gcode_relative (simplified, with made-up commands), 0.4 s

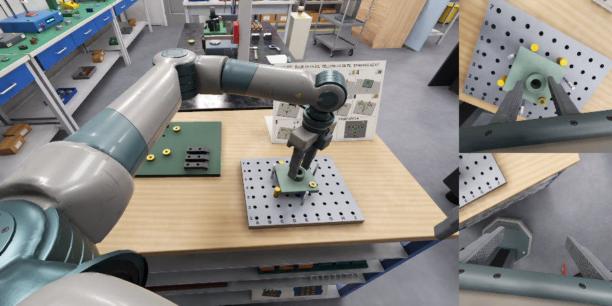R 454 -262 223, 0 0 -100, 0 -100 0, 128. L 585 73 93, 0 0 -100, 93 -37 0, 52. Base. Head 31 45. Camera 126 41 577, 60 36 -71, 51 -86 0

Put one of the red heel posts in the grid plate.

T1 G91 G1 X-0.1 Y0.1 Z0.1
T2 G91 G1 X-1.7 Y84.7 Z27.7 A-0.3 B-0.4 C0.6 S51.5
